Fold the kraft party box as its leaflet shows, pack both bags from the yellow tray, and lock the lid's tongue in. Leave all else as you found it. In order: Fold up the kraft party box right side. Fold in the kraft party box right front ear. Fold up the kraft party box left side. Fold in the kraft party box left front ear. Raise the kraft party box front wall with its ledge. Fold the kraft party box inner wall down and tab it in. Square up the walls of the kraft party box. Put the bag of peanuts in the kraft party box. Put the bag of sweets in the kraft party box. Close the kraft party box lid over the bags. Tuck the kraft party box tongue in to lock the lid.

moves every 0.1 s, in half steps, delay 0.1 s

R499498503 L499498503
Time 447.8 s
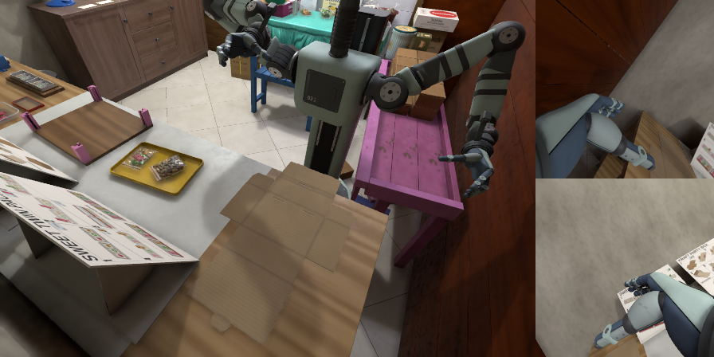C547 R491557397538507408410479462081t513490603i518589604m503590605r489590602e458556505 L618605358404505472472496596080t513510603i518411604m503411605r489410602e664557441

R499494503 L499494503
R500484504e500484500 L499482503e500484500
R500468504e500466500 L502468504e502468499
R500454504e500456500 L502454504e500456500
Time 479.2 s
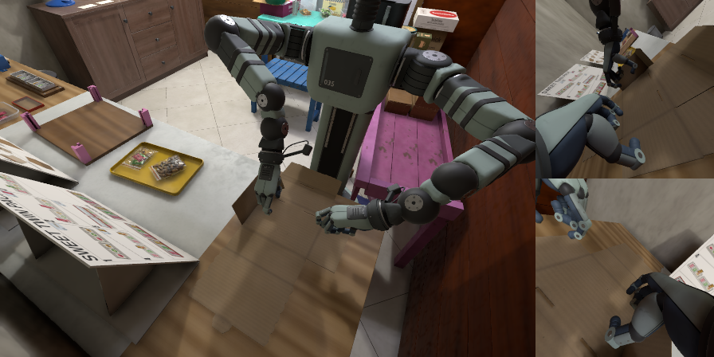C547 R510638354518598490464497407029t513511590i513568592m505536562r492534556e473559430 L545633333479598506595521476029t513489591i513433591m505463562r492466556e635579357

R499522503 L535534484
L513512495
L499498503500500500500
hold
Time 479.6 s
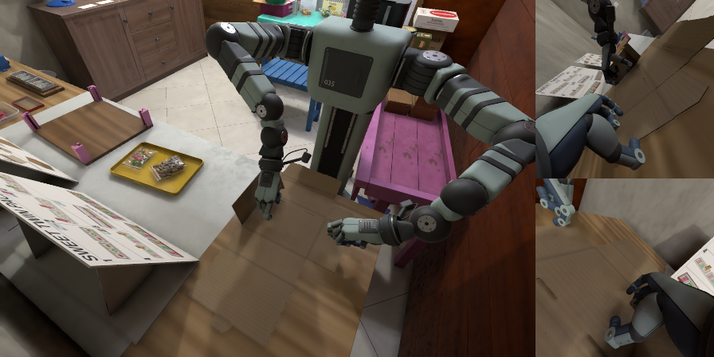C547 R510642354518598490464497407029t513511590i513568592m505536562r492534556e473560429 L551639330480598505594521474029t513489591i513433591m505463562r492466556e636581358

hold
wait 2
R500498504
L497498504
R499498503
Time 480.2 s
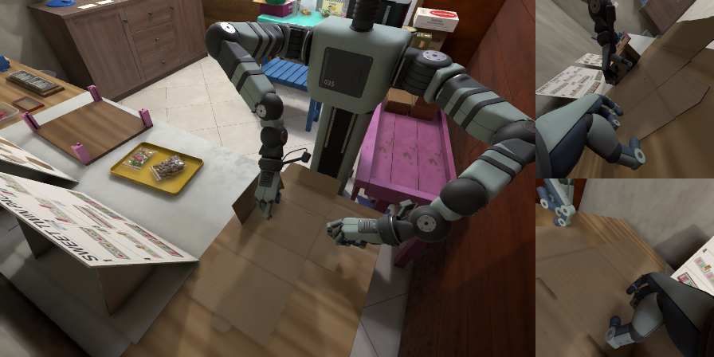C547 R510642354518598490464497407029t513511590i513568592m505536562r492534556e473560430 L550639330480598506594521474029t513489591i513433591m505463562r492466556e636580358

L499498503
R501498502
R499506503 L499508503
R497524504 L499524503
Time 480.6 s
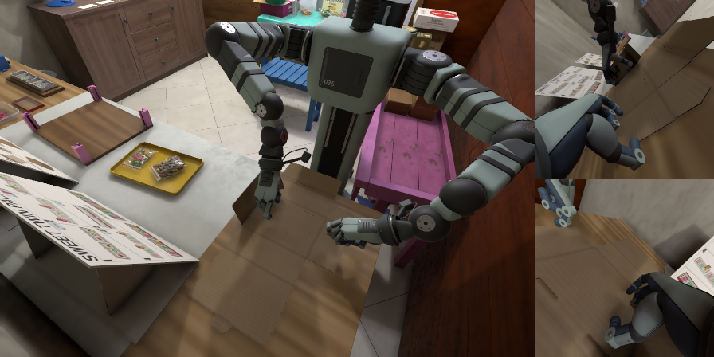C547 R510642354518598490464497407029t513511590i513568592m505536562r492534556e473560429 L550639330480598506594521474029t513489591i513433591m505463562r492466556e636580357

R497532504e496526497 L497530504
R499524503e496526497 L499520503
R499514503e499514498 L499510503
R500518504 L499508503
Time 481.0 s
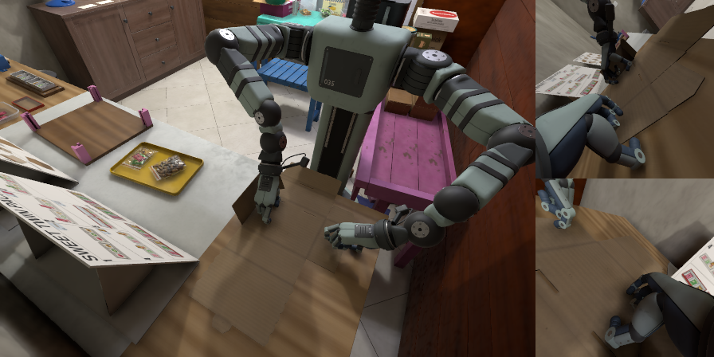C547 R510646354518598490463497407028t513511590i513568592m505536562r492534556e472564429 L550644330480598505594521474029t513489591i513433591m505463562r492466556e635582357

R499522503t500499500 L498508501
hold
hold
Rt500498501 L493506504
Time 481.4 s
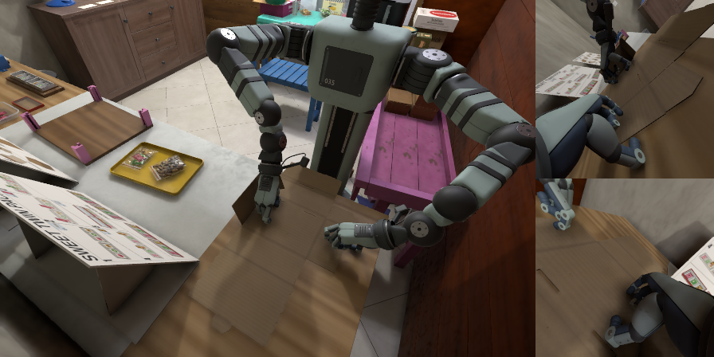C547 R510646354518598490463497407028t513512590i513568592m505536562r492534556e472564429 L550644331480598505594521474028t513489591i513433591m505463562r492466556e635583357

L488506506
R499520503 L487508509
Rt499498501 L487508509t500499499
L485508510
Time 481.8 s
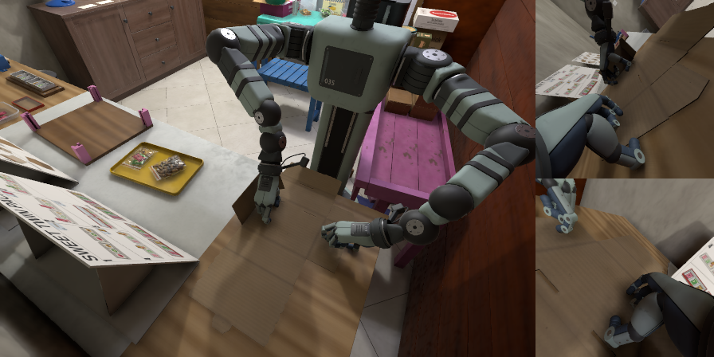C547 R510646354518598490463497407028t513511591i513568592m505536562r492534556e472564429 L548644332480598505594520474029t512490591i513433591m505463562r492466556e634583357

L485506510
L485502510503502505500
Rt500498501 L487496509504502512500e505518502
L488490508505502515500t502497499
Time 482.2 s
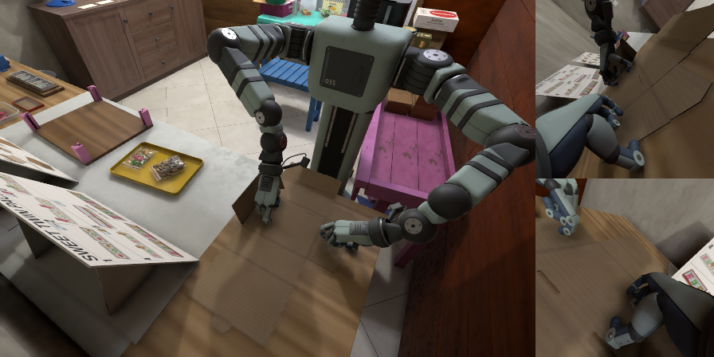C547 R510646354518598490464497407029t512511591i513568592m505536562r492534556e472564429 L547644332477597506594523474031t511491591i513433591m505463562r492466556e634584357

L490486507506500520500t502496499
Rt500499500 L489482505506500524500
L490480507506500526500t503495498
Rt501499500 L488478508508500529500t503494498
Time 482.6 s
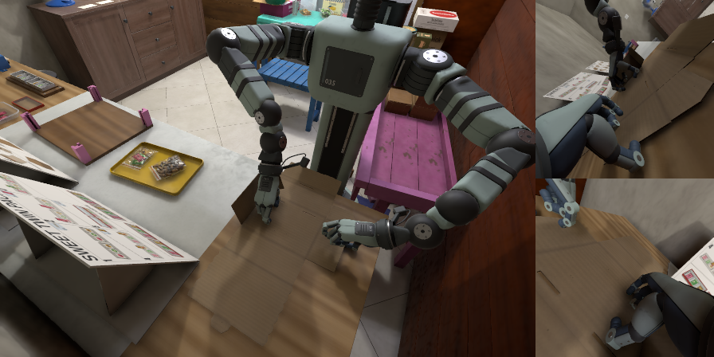C547 R510646354518598490463497407029t511511590i513568592m505536562r492534556e472564429 L547641332463592509589539476031t512492591i513433591m505463562r492466556e639587359

Rt502499501 L489478510510502529500
Rt503499501 L488476511508502529500t503494497
Rt504498501 L484476513507502528500
L477474516506502520500t503495498
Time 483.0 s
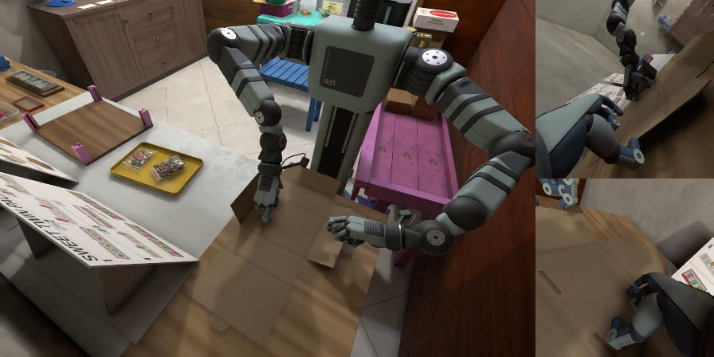C547 R509646354518598490463497407028t510512590i513568592m505536562r492534556e472564429 L547635332445582514579557478026t512487590i513433591m505463562r492466556e642591361

L472474519505500513500
L477488516t502500499
Rt504498501 L486502512t502502500
Lt502504501
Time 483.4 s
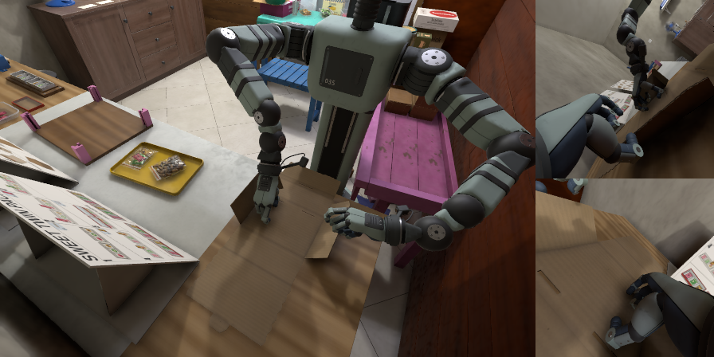C547 R509646354518598490463497407028t512511591i513568592m505536562r492534556e472564429 L544630334440579515576561479022t513483588i513433591m505463562r492466556e643591362

Rt503498500 Lt502506501
L489508510502502499500t502506502
Rt504498500 L474500515501502493500t502507502
Rt505498500 L456490525498502487500
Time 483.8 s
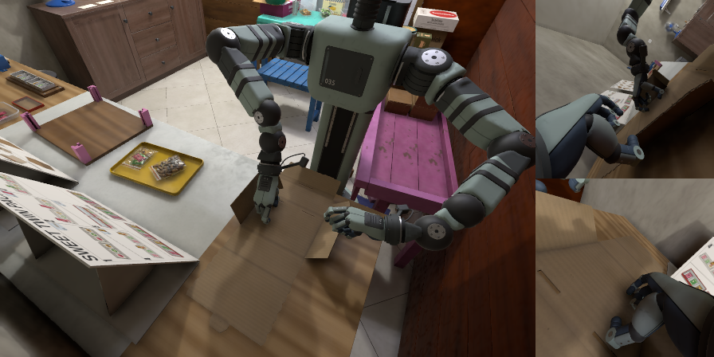C547 R509646354518598490463497407028t512511590i513568592m505536562r492534556e472564429 L543629334441579515576561479026t513486590i513433591m505463562r492466556e643591362

L438494536496502484500t502505501e463496485
L427504542497500481500e453502483
L426524544500500487500t501505501
Rt505497501 L432536539
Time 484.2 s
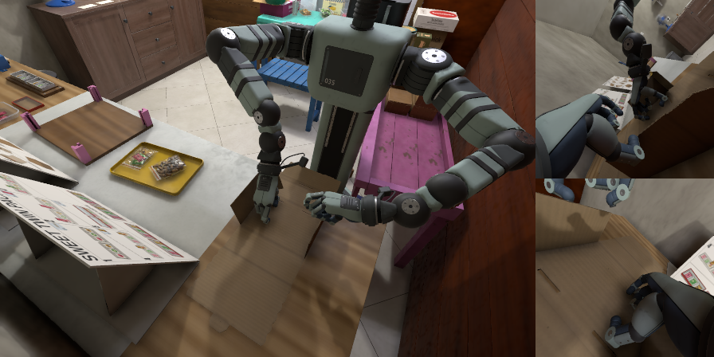C547 R509646354518598490463497407028t514512590i513568592m505536562r492534556e472564429 L529627342452587513584549476029t515490591i513433591m505463562r492466556e633589358

L440536533t500504500
Rt503497501 L457536526500498500500t499501500
L491506505497488490500t499499499
Rt503498500 L524474485494478480500t499501500i500497501
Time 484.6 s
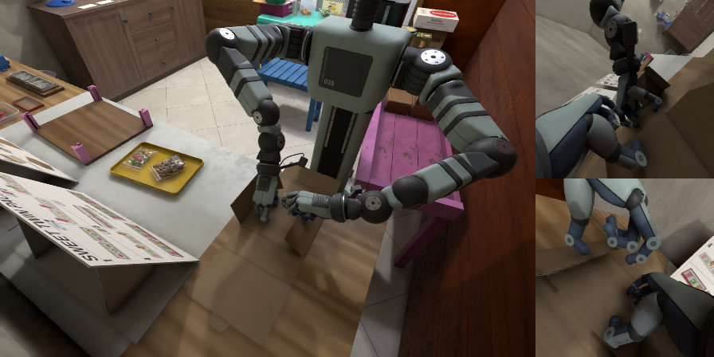C547 R509646354518598490464497407029t514511591i513568592m505536562r492534556e472564429 L521632346455588511586547479032t514493591i513433591m505463562r492466556e628591357

Rt503498500 L542464485495472478500t501504503i499493505
L548466493498470479500t502511508i500493508
Rt502498500 L546476499499470480500t499514512i500492512e536482509
L542484499501468484500t501507509
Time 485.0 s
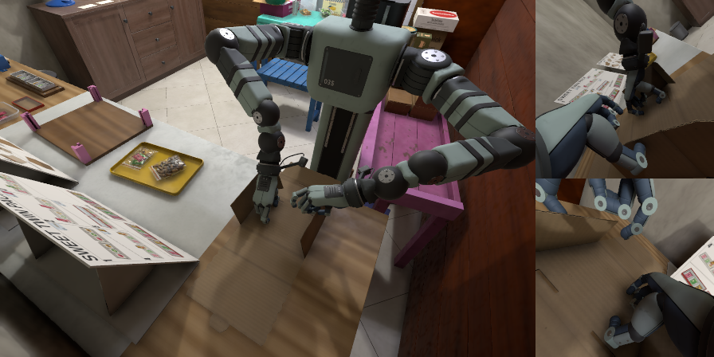C547 R509646354518598490463497407029t514511590i513568592m505536562r492534556e472564429 L529626344467594502594534496042t515499597i512425597m505463562r492466556e634585357

L533496499502466486500t498500505
L529504499501466488500t499496501i500498501
L526506498502464490500
L524506499502464490500
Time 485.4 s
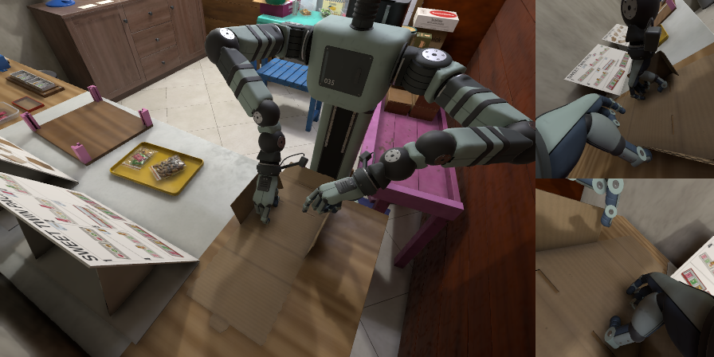C547 R509646354518598490463497407029t513511590i513568592m505536562r492534556e472564429 L537626344477597495595524521048t513503604i513421604m505463562r492466556e640582359

L524508499503466492500
L525508501505466493500
L522508507511466495500
L518510513516468496500
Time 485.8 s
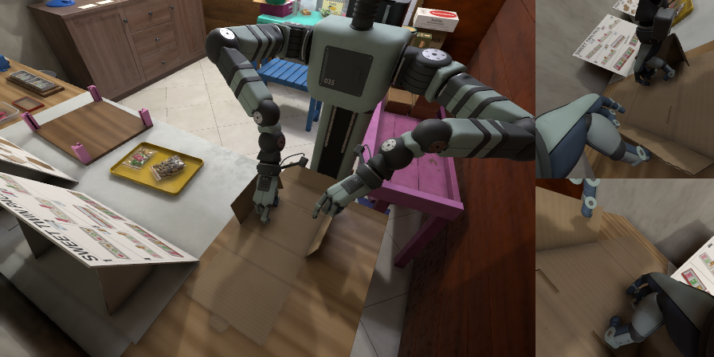C547 R509646354518598490463497407029t513511590i513568592m505536562r492534556e472564429 L543627344484598494587517546048t513502604i512420604m505463562r492466556e641581359

L518510513519468497500
L517508516518468500500e491502496
L517510516518468500500
L514508515517468498500
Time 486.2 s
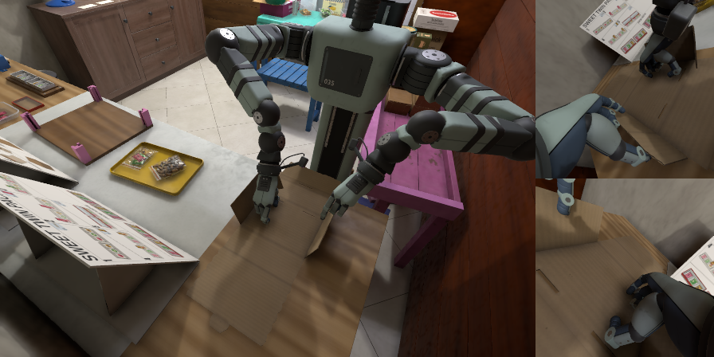C547 R509646354518598490463497407028t513511590i513568592m505536562r492534556e472564429 L547630349485599505571507570048t513502604i512420604m505463562r492466556e638580358

L501502515513466498500
Rt502498501 L485498514508464498500e438468480
L476496510507464496500e421452482
L471494504505464497500e416440489
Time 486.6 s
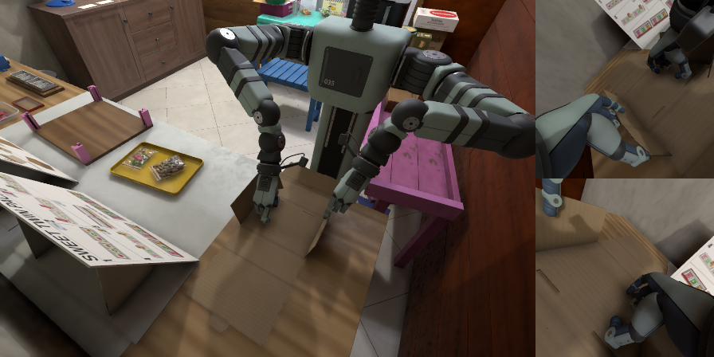C547 R509646354518598490464497407028t513511590i513568592m505536562r492534556e472564429 L546630351484598508553501585048t512502604i513420604m505463562r492466556e631576356

L463494494505470497500e419446496
L455494483504476498500t500499500e428458501
L457496473502486499500e450470503
L464498465e469476505
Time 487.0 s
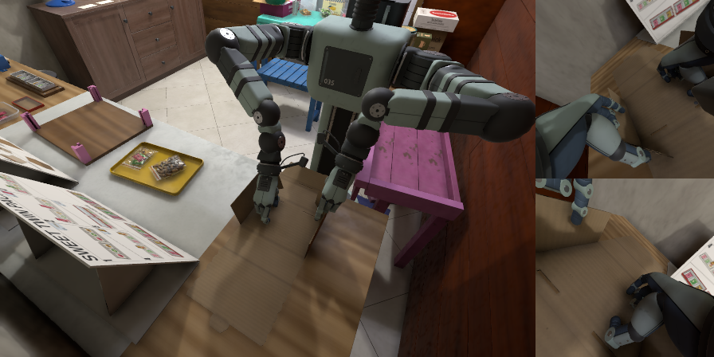C547 R509646354518598490463497407028t513511591i513568592m505536562r492534556e472564429 L537629349484598509535497594049t512503604i513420604m505463562r492466556e614565355

L476500458e484484504
L486502451500500500500t501499500
Rt501498501 L499504449
L509506457
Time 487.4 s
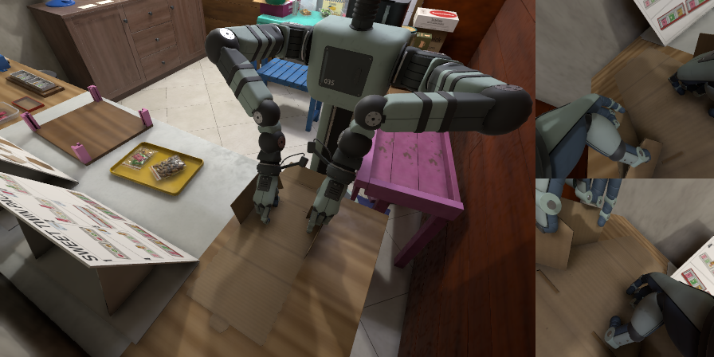C547 R509646354518598490463497407028t513511591i513568592m505536562r492534556e472564429 L532629338485598508534497594048t512502604i513420604m505463562r492466556e611562355

L504500494
Rt500498501 L496494531
L498490548t501500500e487480505
L511488548e495468507
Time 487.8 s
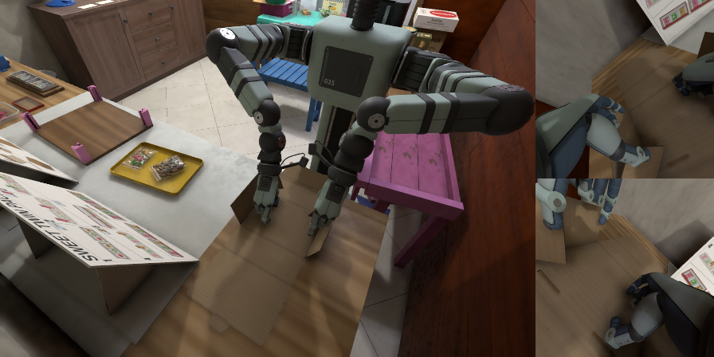C547 R509646354518598490463497407028t512511591i513568592m505536562r492534556e472564429 L533628341485598509534497594048t512502604i513420604m505463562r492466556e611561355

L524486542e507460510
Rt500498501 L532486535e514462511
L522492520e510480506
Rt500497501
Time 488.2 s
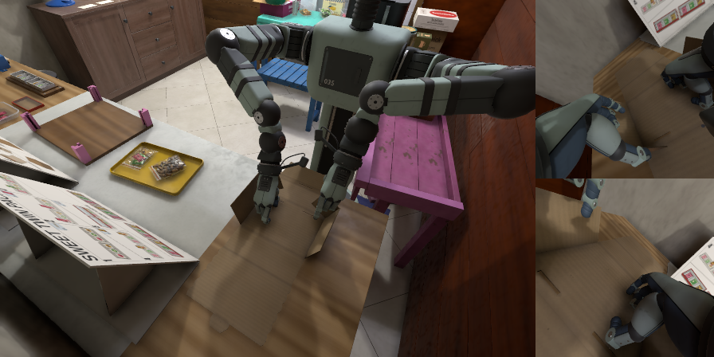C547 R509646354518598490463497407028t512511591i513568592m505536562r492534556e472564429 L538625350484598508534497594048t513502604i513420604m505463562r492466556e612553358

Rt500497501
L499500498
Lt499500500
hold
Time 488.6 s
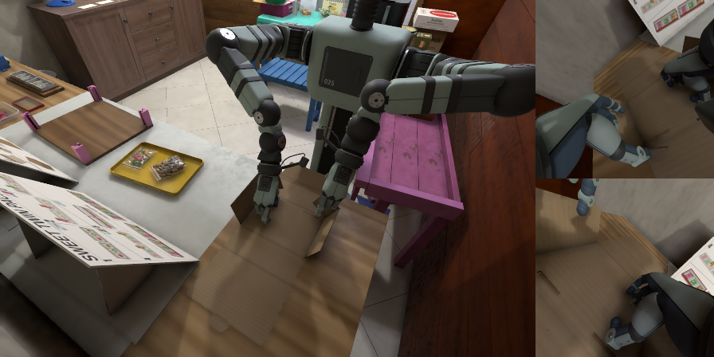C547 R509646354518598490463497407029t511511591i513568592m505536562r492534556e472564429 L538625350485598508534497594048t513502604i513420604m505463562r492466556e612553358

Rt500498501
L501502497
hold
hold
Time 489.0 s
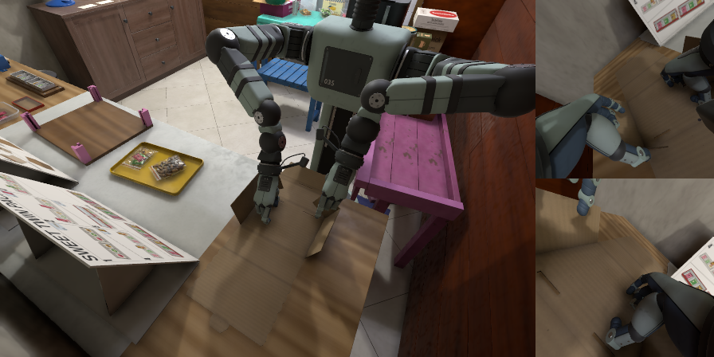C547 R509646354518598490463497407029t511511591i513568592m505536562r492534556e472564429 L538625349485598508534497594048t513502604i513420604m505463562r492466556e612553358

Rt499498501
hold
R503502505 L508482498
R503468505t500499501 L523450497498502501500e537458515
R504438503498496501500t499498500 L530442501496510506500e558460517
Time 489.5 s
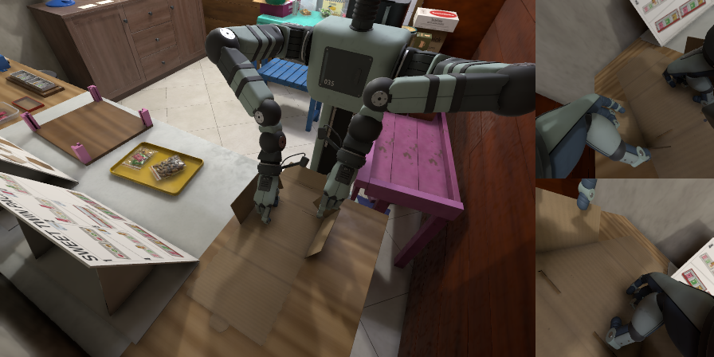C547 R509644354518598491464498407030t511510592i513568592m505536562r492534556e472562429 L540621348484598508534497594048t512502604i513420604m505463562r492466556e616549359

R502428504496492502500t501501500 L525464510493522513500
R500448500497486504500t502501499 L518488513490528516500
R497474495499478503500 L514498511489528517500
R495490491500472504500 L514500511489528519500
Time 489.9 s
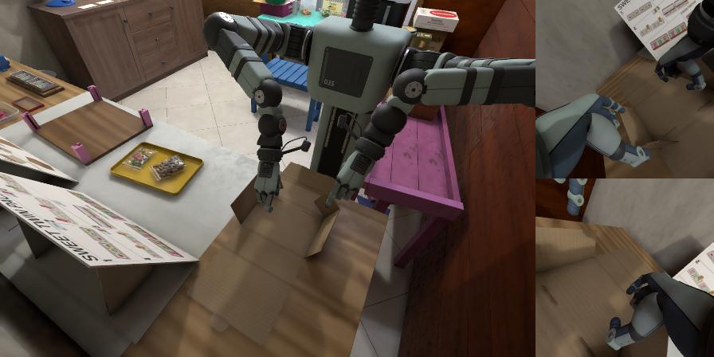C547 R509633353517598491474496404029t512511591i513568592m505536562r492534556e471556433 L544616350475597505551508586048t512502604i513420604m505463562r492466556e632551360

R495494491498470505500 L514498513489530519500
R496492493497470504500 L514496513489530517500
R495490496499472503500 L514496513489528517500
R495490494498472505500 L514496513489530519500
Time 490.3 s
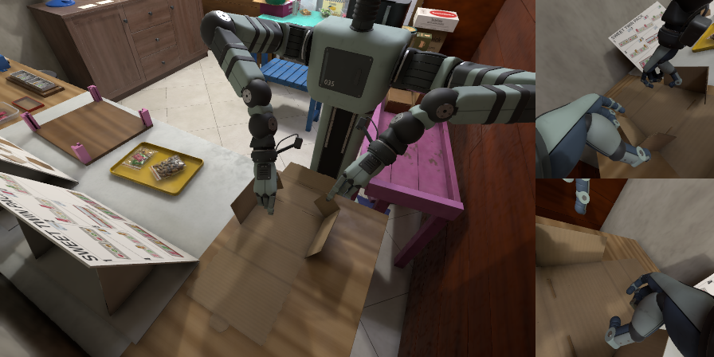C547 R508632351516599494494495400029t513511591i513568592m505536562r492534556e470555434 L547615352465593504565521573048t512502604i513420604m505463562r492466556e645559363

R496492493498470505500 L514496511491530518500
R497494495500470504500e497508499 L514498511490530516500
R497492495500472504500 L513498512489528517500
R495492494497472504500 L513496512489528519500
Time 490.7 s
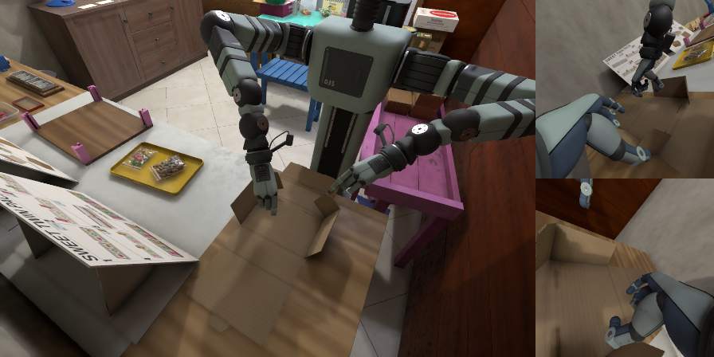C547 R508630349513599497519495402029t513511591i513568592m505536562r492534556e469556435 L550614354452588506576538553048t512502604i513420604m505463562r492466556e661570371

R495492494497472504500 L514496511489530519500
R497492495498472505500 L514496511489530519500
R497492495498472505500 L512496510489528517500
R495492494500472504500 L512498510489528517500
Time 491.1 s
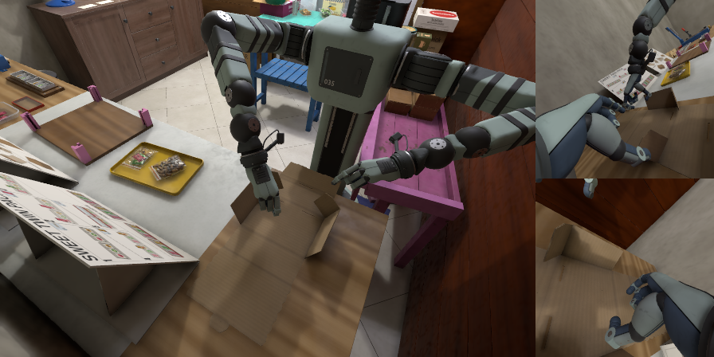C547 R507628348510599498538494407029t513511591i513568592m505536562r492534556e470555434 L552613356443582510579551535048t512502604i513420604m505463562r492466556e666574375

R495492494500470504500 L513498512489530519500
R497492495497470504500 L513496512489530519500
R497492495497472504500 L513496512489528517500
R497492495500472504500 L513498512490528516500
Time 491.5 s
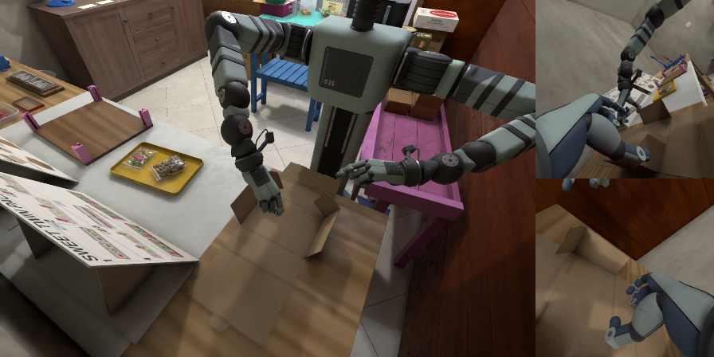C547 R506627346507600499558495418029t513511591i513568592m505536562r492534556e473555431 L555612358435574516576564512048t512502604i513420604m505463562r492466556e668576377

R497490495498470505500 L512496510489530519500
R497492495498472505500 L512496510489530519500
R495492494500472504500 L512496510489528517500
R495492496500472504500 L510496511489528517500
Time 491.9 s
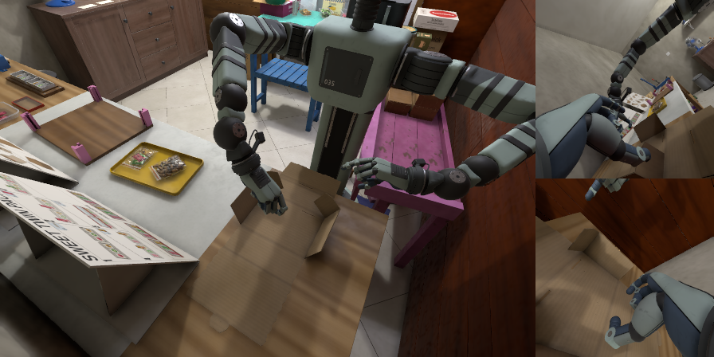C547 R505625344504600499574497433029t513511591i513568592m505536562r492534556e477555428 L558612360430567525567574490048t512502604i513420604m505463562r492466556e667576376

R497492495497470504500 L510496511490530516500
R498494496497478504500 L507496510493522513500
R498496501499490503500 L503498505496510506500
R500496504500498500500
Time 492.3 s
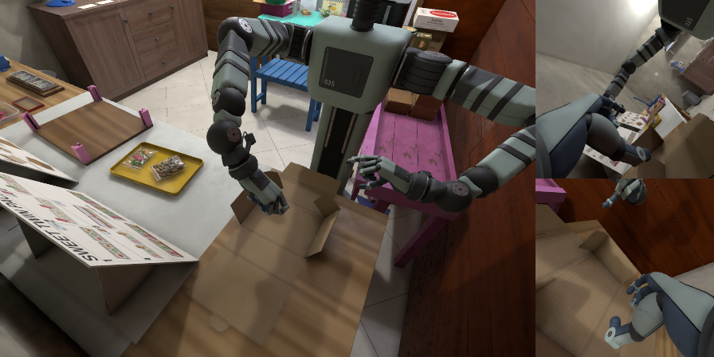C547 R505624342501600499585499448029t513511591i513568592m505536562r492534556e482556423 L560611361429562534556579474048t512502604i513420604m505463562r492466556e663577373

L500498504
R499498503
hold
hold
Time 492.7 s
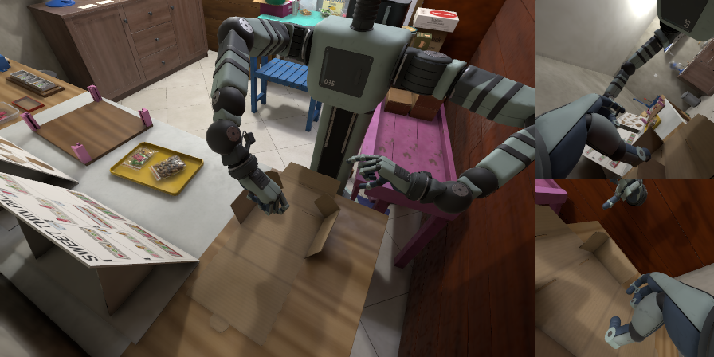C547 R504624342501600499585498448029t513511591i513568592m505536562r492534556e482556423 L560611362429561534555579473048t512502604i513420604m505463562r492466556e663577372

hold
hold
R498500505 L498496505
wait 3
Li500499500m500500501
Lt500502501i501497501m499499510r500501504
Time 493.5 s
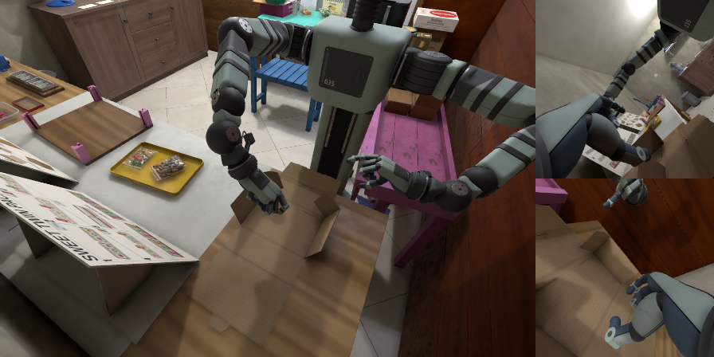C547 R504624343501600499585498448029t513511591i513568592m505536562r492534556e482556423 L560611362429561534556579474048t512502604i513420604m505463562r492466556e663577372

Lt500505500i503494500m499490527r499499520
Lt500507500i505494500m498465540r498477542
Lt500507499i504495499m499454533r498454543
Lm499461516r499445526
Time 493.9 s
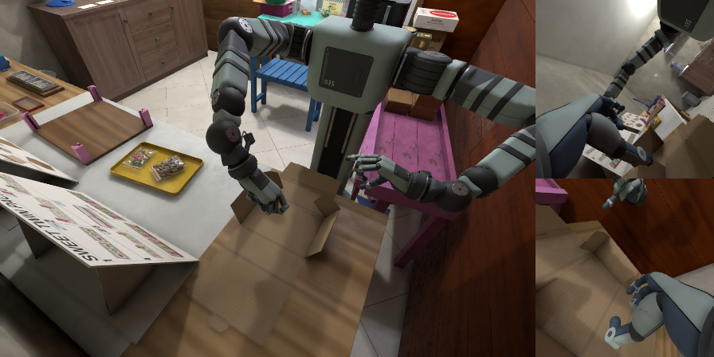C547 R504624343501600499585498448029t513511591i513568592m505536562r492534556e482556423 L560611362429561534556579474065t512508604i516413605m504446597r491460587e663577372

Lm500478503r500467508
Lm500488500r500485498
Lr500493498
hold
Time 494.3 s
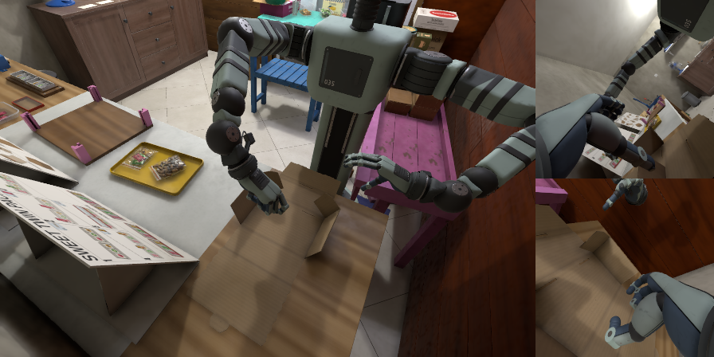C547 R504624343501600499585498448029t513511591i513568592m505536562r492534556e482556423 L560611362429561534556579474080t512511603i517411604m503413606r490416603e663577372

Rt501499502i500502503m500500502
Rt501494509i501508510m499501515r500499509
Rt500487513i502516513m498517534r499508532
Rt499482510i503519508m498542539r498532545
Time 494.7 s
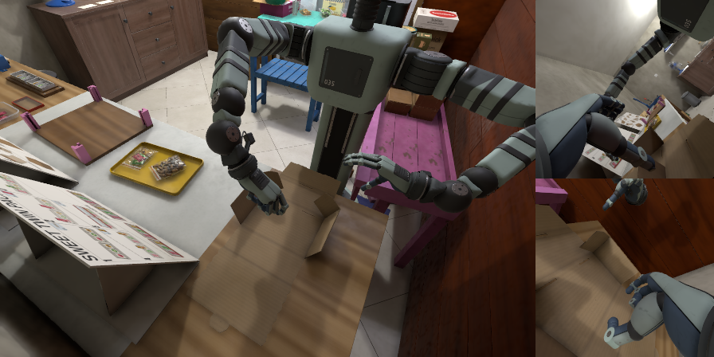C547 R504624343501600499585498448034t514508596i513573598m505536571r492533560e482556423 L560611362429561534556579474080t512511603i517411604m503411606r490410602e663577372

Rt500484505i504510504m499551528r498554537
Rt500492501m500539511r499550517
Rt500497500i502501500m500518500r500525502
Rt499499500m500507499r500512498
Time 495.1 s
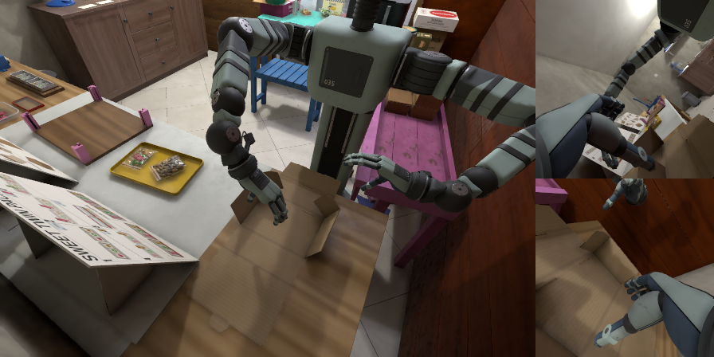C547 R504624343501600499585498448081t513490604i517587605m503587606r490585603e482556423 L560611362429561534556579474080t512511603i517411604m503411606r490410602e663577372

R500502504t499502501i500498501m500500499r500502499 L499502507t500498500i500505501m500501499r500502500
R502528504t500505501i500494501m500495500r500498499 L505520531t500495501i500507501m500504499r500506500
R501558502t500504501 L512542559t500494501
R502572504t500504500m500495500r500496500 L516554571t500494501m500505500r500505500
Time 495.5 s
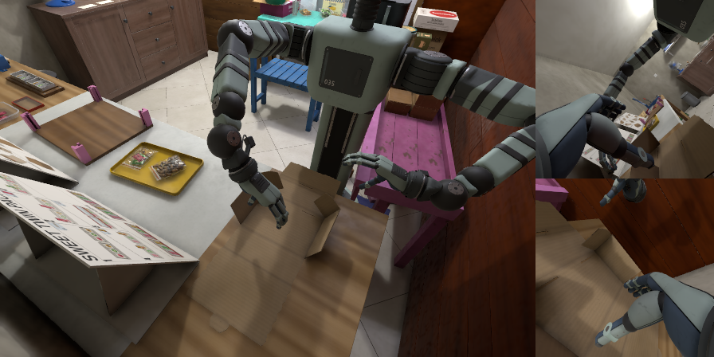C547 R505628343502600499585498448080t513493604i517584606m503585605r490585602e482557423 L560614366429561534556579474080t512508604i517417605m503413605r490414602e664577373

R502570504t500503500r500498500 L517556572t500494502i500503501m500501501
R500552504t500502500 L515554573t500498500i500501500m500503500
R499530503 L513556570
R499518503t500499500i500499500m500499500 L500566549498500496500i500499500e483524489
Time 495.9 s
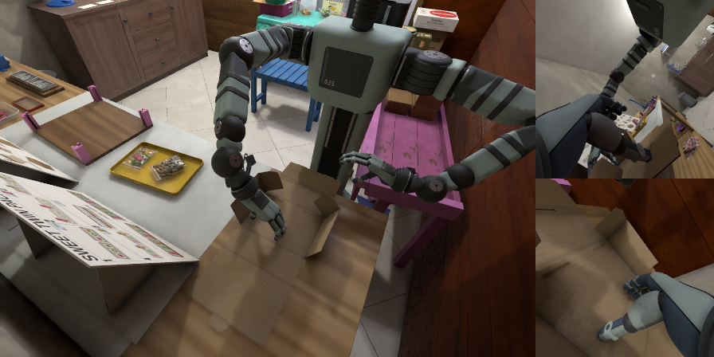C547 R505641343502600499585498448073t513497605i517582605m503582605r490583602e482566421 L564627382429561534556579474072t512502605i517420605m503417605r490417602e667580377

R499516503t500505501i500495500m500497500 L485572528496502493500m500501500
R498510501t500501500i501500500m500500501 L473552514
R497508504i500501500 L464520509
L462504508
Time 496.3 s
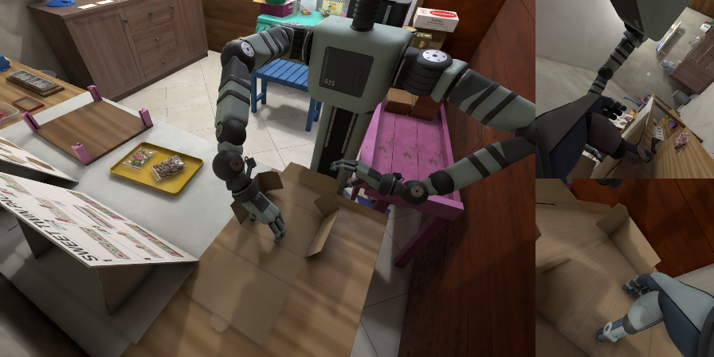C547 R505643343501600499585498448072t514495605i518580606m504581605r490582602e483568420 L560639387431564534558577472072t512503604i517418605m503418605r490417602e661584372

Rt498502500 L465498507
Rt498503500 L476480501502498504500
Rm500501500 L487458496504498507500
L490450489505500509500
